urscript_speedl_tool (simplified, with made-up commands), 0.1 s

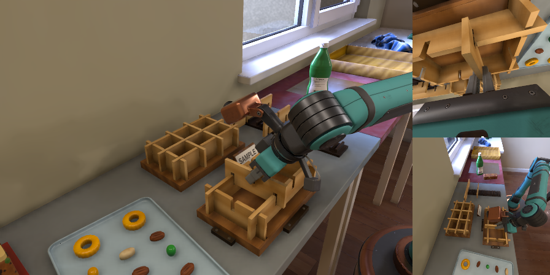R 92 428 556, -42 82 39, -67 0 -74, 8. Camera 1488, -2 50 87, 100 4 0

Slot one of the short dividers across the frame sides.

speedl(in_tool([0.018, 0.000, 0.028, 0.00, 0.00, 0.00]), a=5)
rq_move(255)
